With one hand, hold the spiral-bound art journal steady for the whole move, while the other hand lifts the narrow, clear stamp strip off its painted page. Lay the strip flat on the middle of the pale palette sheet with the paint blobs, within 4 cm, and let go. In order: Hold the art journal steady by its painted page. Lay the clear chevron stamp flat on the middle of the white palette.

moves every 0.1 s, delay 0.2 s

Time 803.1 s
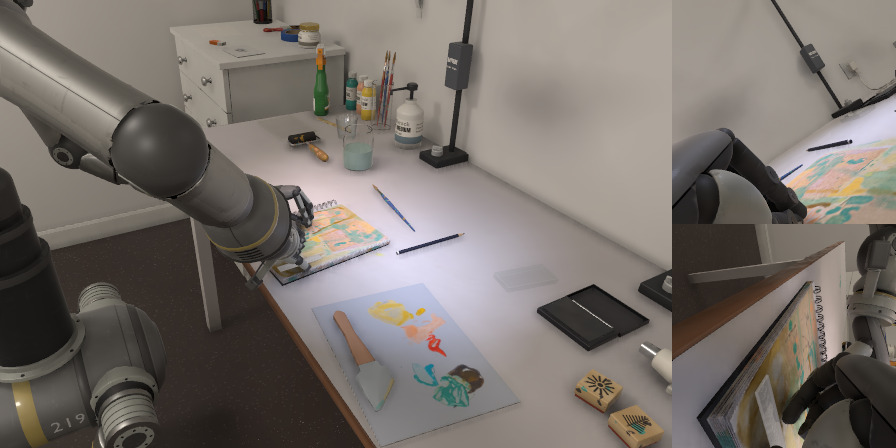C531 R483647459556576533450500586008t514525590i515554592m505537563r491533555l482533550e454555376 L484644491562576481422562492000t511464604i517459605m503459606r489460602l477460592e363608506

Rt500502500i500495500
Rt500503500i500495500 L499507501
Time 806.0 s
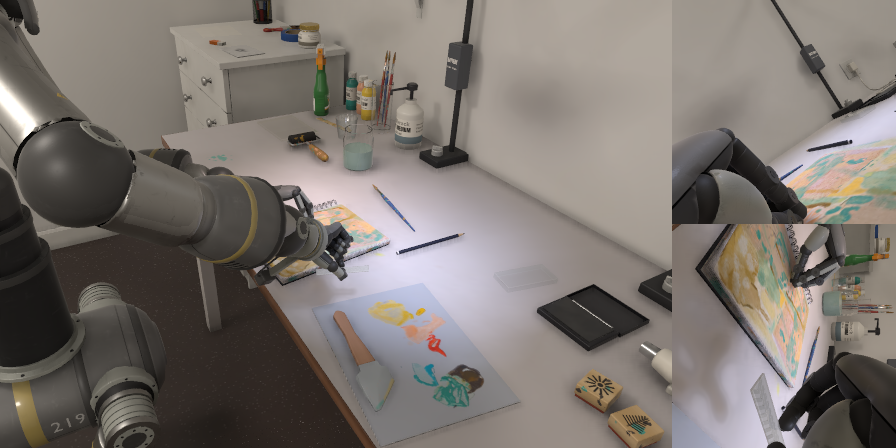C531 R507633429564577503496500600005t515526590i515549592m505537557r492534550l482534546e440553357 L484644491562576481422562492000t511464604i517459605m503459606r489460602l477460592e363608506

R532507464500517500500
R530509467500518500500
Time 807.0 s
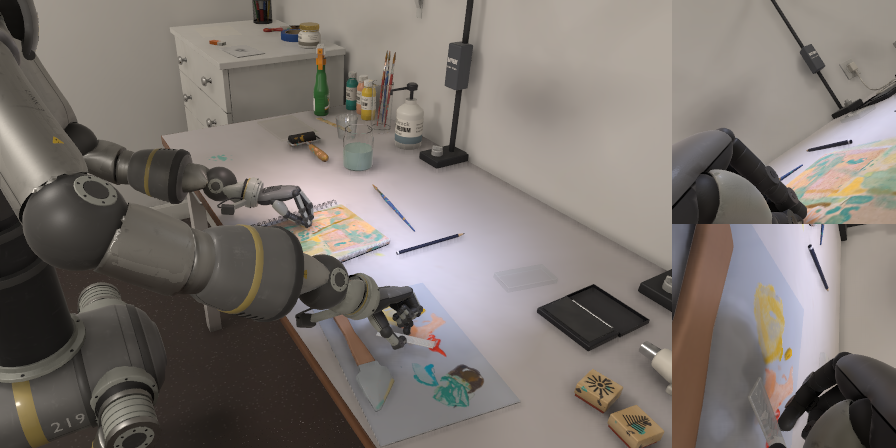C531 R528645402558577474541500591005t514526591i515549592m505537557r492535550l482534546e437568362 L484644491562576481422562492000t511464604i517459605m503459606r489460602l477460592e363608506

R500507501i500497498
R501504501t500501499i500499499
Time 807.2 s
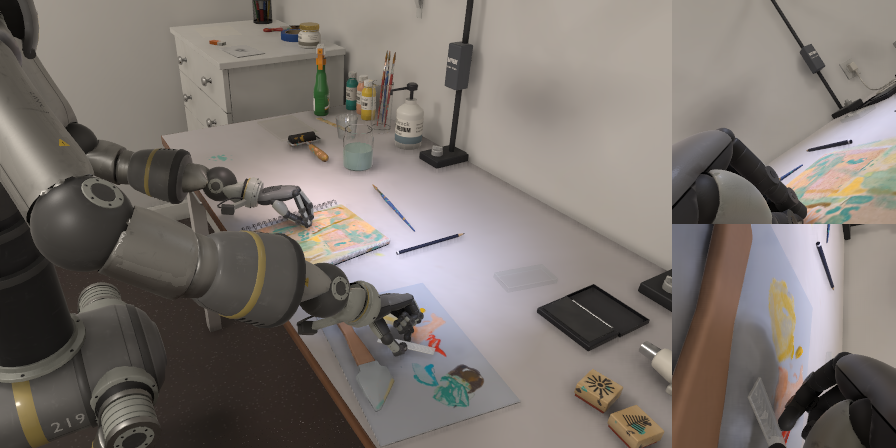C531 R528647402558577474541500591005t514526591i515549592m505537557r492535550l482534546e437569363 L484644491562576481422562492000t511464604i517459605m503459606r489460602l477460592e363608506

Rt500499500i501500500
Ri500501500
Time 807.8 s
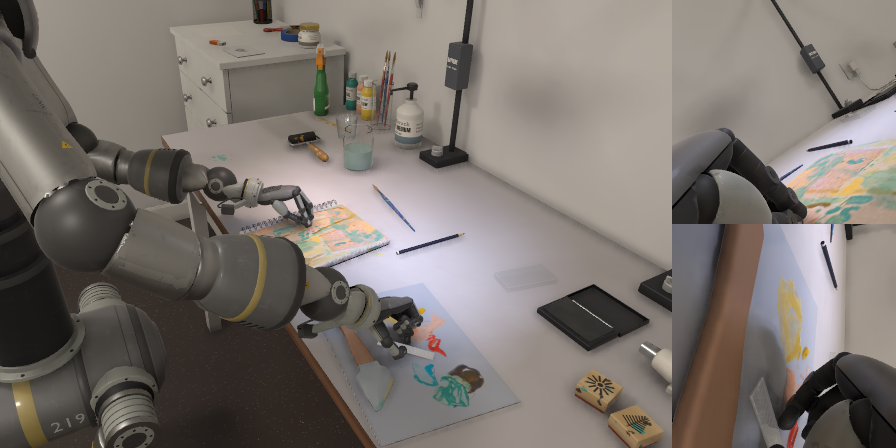C531 R528648402559577474540500591007t514524591i515551592m505537557r492535551l482534546e437570364 L484644491562576481422562492000t511464604i517459605m503459606r489460602l477460592e363608506

Rt501500500m500500503l500500501
Rm500500502l500500501
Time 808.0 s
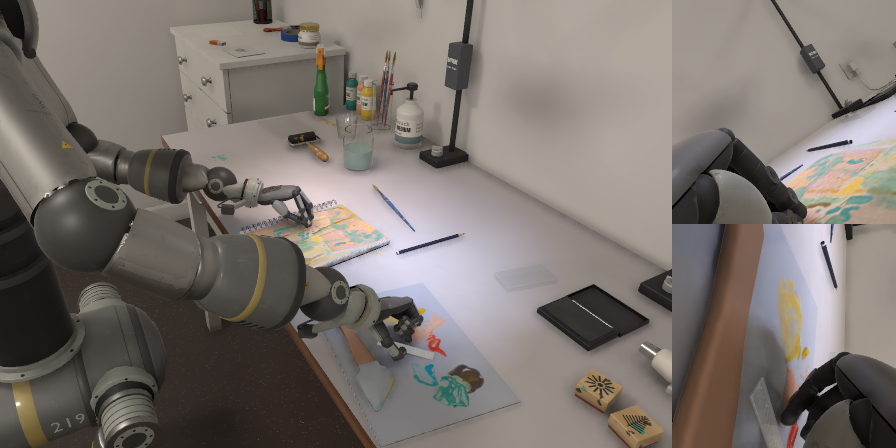C531 R528648402559577474540500591013t514521591i515556592m505537560r492534553l482534547e437570364 L484644491562576481422562492000t511464604i517459605m503459606r489460602l477460592e363608506

Rr500500501l501499503
hold
hold
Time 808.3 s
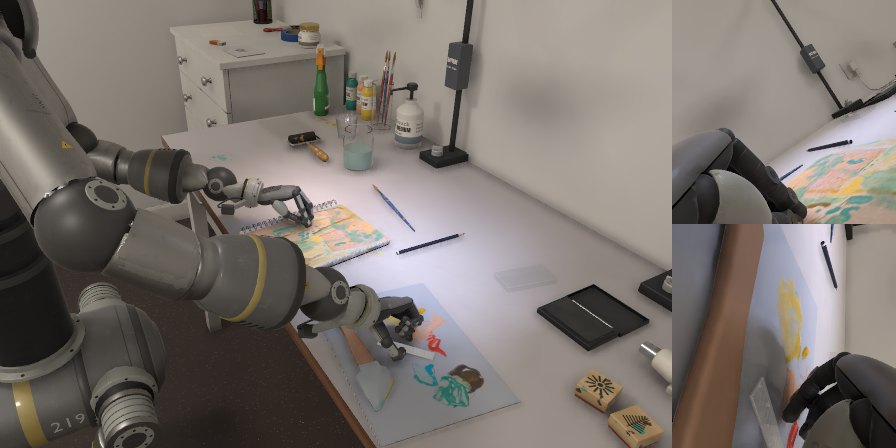C531 R528648402559577474540500591012t515522591i514557592m505537562r492534555l482533550e437570364 L484644491562576481422562492000t511464604i517459605m503459606r489460602l477460592e363608506

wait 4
R500493501 L499498501t502495499i500506498m501502499l500499500
R499484501t500498500i500502500 L497489501t502496499i500504498m501501499r500499500l500498500
R495473501t499495500i499505499 L494475500t501502500i500496501m500495500r500495500l499493501
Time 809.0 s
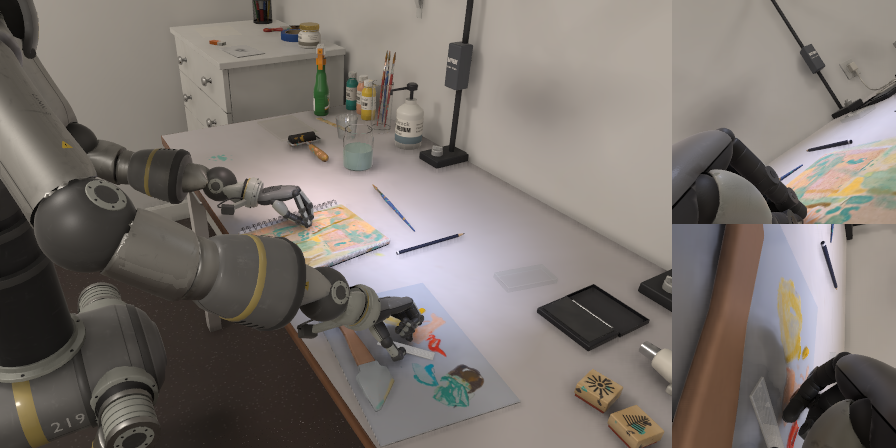C531 R528648402559577474540500591012t515522591i514557592m505537562r492534555l482533550e437569363 L484644491562576481422562492000t511464604i517459605m503459606r489460602l477460592e363608506

R489466501t499491501i499508499 L489466500t501508500i500492500m500491500r500492500l500488500e484504497
R481463502t497491501i498510500 L481463502t501511500i500489500m500488500r500490500l500484501
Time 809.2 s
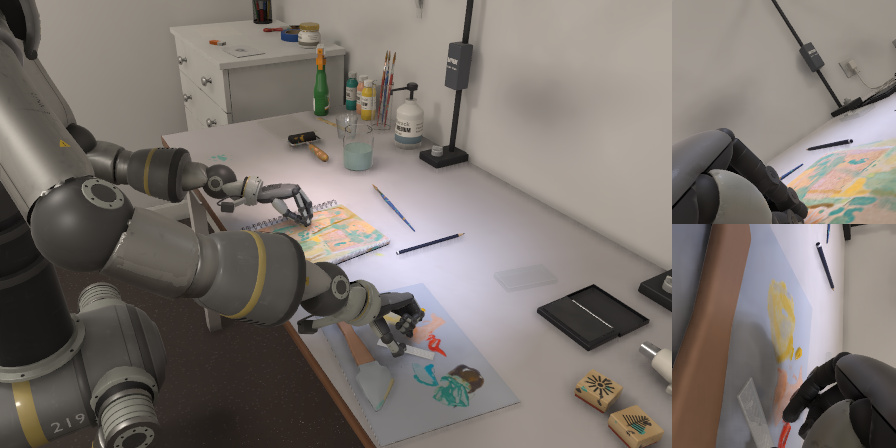C531 R528644403559577474540500591013t515521591i514558592m505537562r492534555l482533550e436566360 L483641492561577481421561492000t512464604i518459605m503459605r489460602l477459592e361609504

R474463504t498493500i499507500 L475464504t501513501i500486500m500488500r501489500l500489500
R471469505 L471469504t500513501i500486500m500487500r500487500l500491500
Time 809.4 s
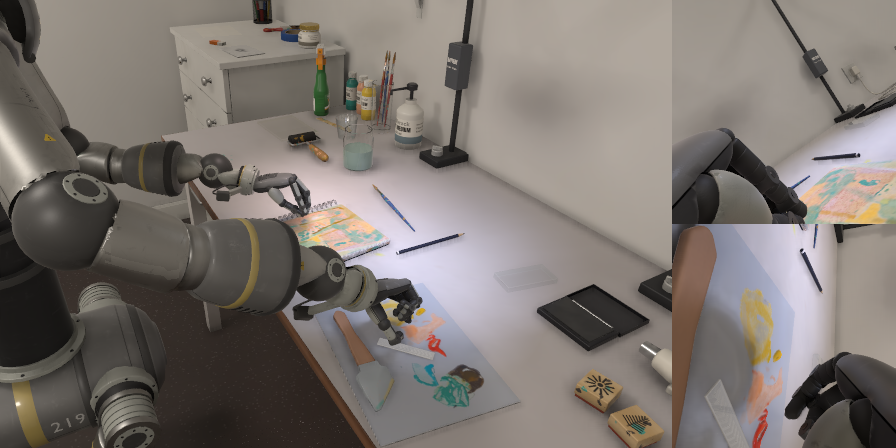C531 R525636403559577474540500591021t514516591i514563591m505537562r492534555l482533550e433562355 L480633492562576481421561492001t512468604i518455606m503454605r489455602l477452592e356610504

R474476504 L474476503t500512500i500486500m500488500r500486500l501492500
R484488503t501499500 L484488502t500512500i500488500m500488500r500490500l500489500
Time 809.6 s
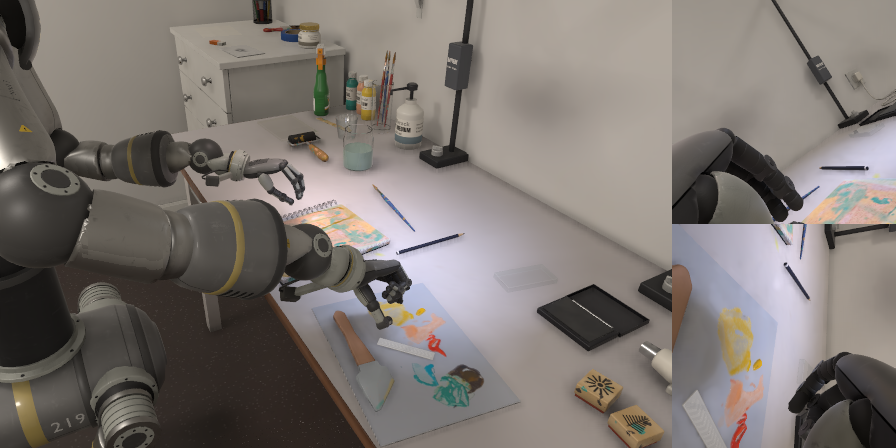C531 R519628404559577474540500591028t512512591i513568592m505537562r492534555l482533550e430557350 L475625493561576481421561492017t513476605i518446606m503446605r490448602l477444592e350611504

L495496501r500490500l500490499
Ll500493499
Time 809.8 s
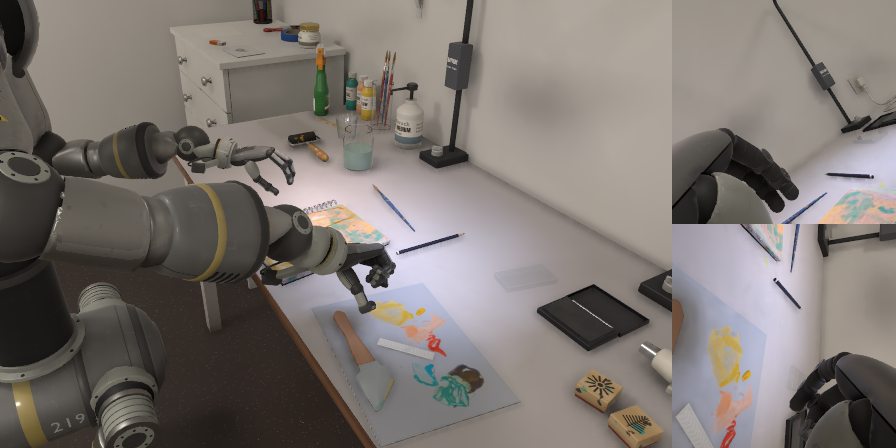C531 R514623405559577474540500591029t512511591i513568591m505537562r492534555l482533550e428554348 L469621493561576481421561492032t512483605i518438605m503438605r489439602l477439593e346611503

Lm500498500
hold
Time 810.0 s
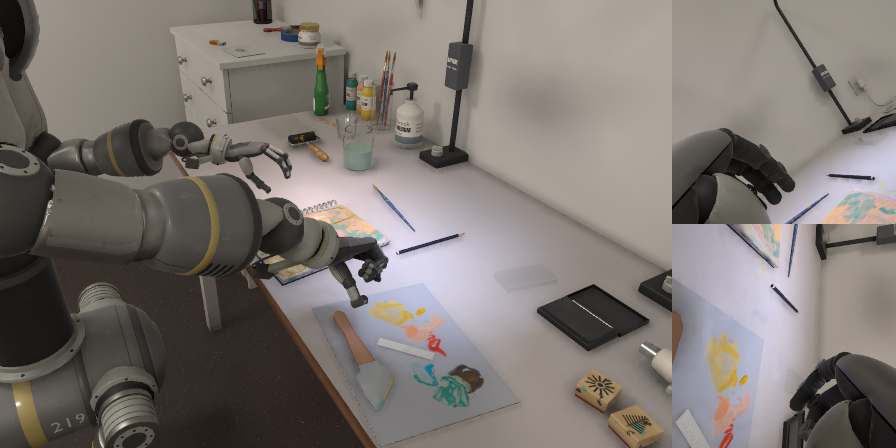C531 R514623405559577474540500591029t513511591i513568591m505537562r492534555l482533550e428554348 L469621494561577481421561492043t512488605i518433606m503433605r490434602l477432592e346611503

hold
R500501499
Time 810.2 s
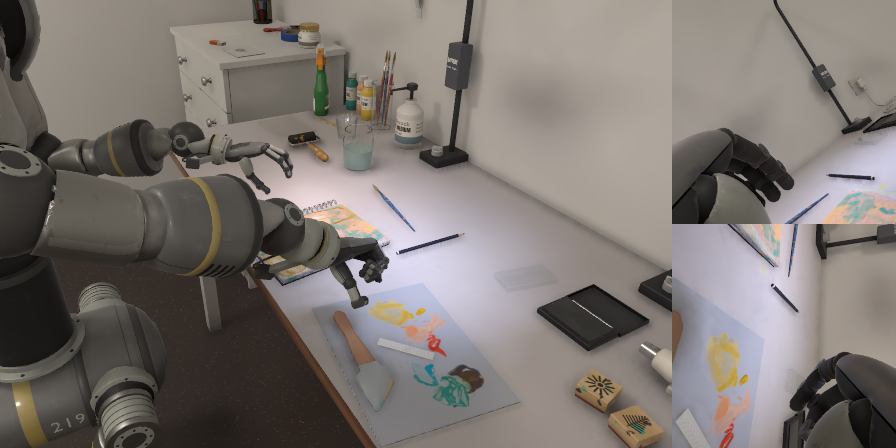C531 R514623405559577474540500591029t513511591i513568591m505537562r492534555l482533550e428554348 L469621494561576481421561492045t512490605i518432606m503432605r489432602l477430592e346611503

hold
R499500499
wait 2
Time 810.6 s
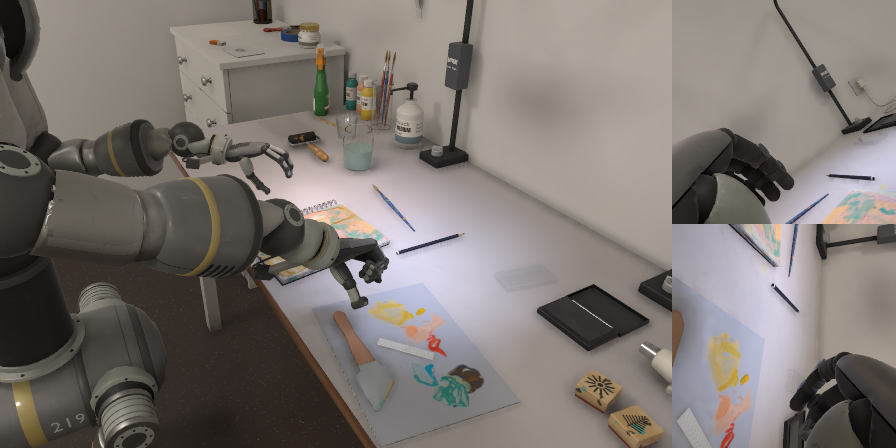C531 R514623405559577474540500591029t513511591i513568591m505537562r492534555l482533550e428554348 L469621493561576481421561492045t512490605i518432606m503432605r489432602l477430592e346611504

hold
hold
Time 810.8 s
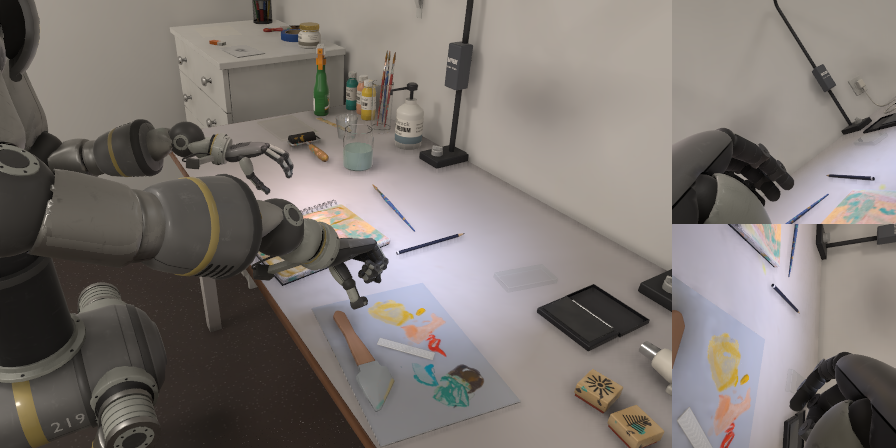C531 R513623405559577474540500591029t513511591i513568591m505537562r492534555l482533550e428554347 L469621493561576481421561492045t512490605i518432606m503432605r489432602l477430592e346611504

hold
hold
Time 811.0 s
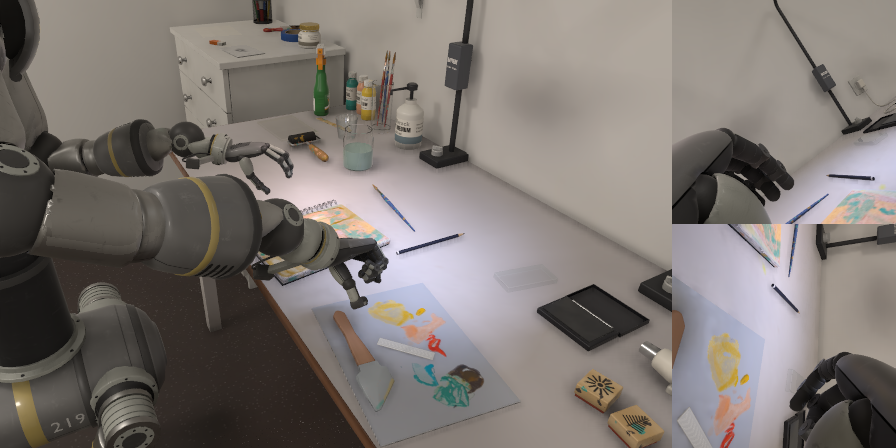C531 R513623405559577474540500591029t513511591i513568591m505537562r492534555l482533550e428554347 L469621493561576481421561492045t512490605i518432606m503432605r489432602l477430592e346611503

hold
hold
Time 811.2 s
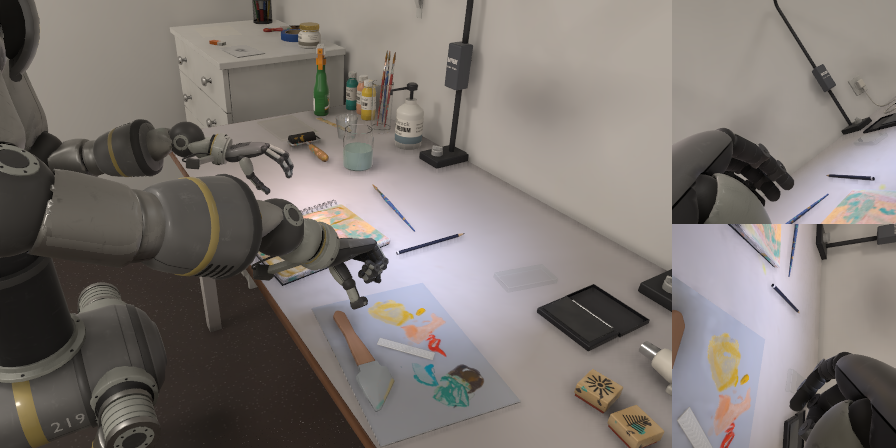C531 R513623405559577474540500591029t513511591i513568591m505537562r492534555l482533550e428554347 L469621493561576481421561492045t512490605i518432606m503432605r489432602l477430592e346611503

hold
hold
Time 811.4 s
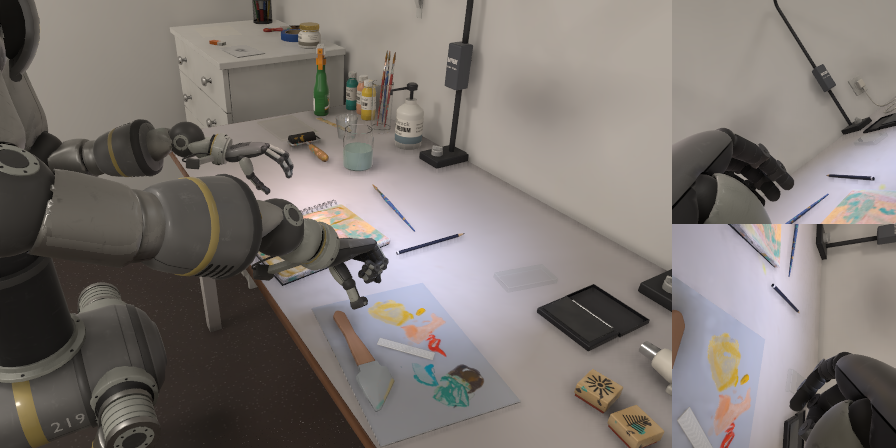C531 R513623405559577474540500591029t513511591i513568591m505537562r492534555l482533550e428554347 L469621493561576481421561492045t512490605i518432606m503432605r489432602l477430592e346611503

done
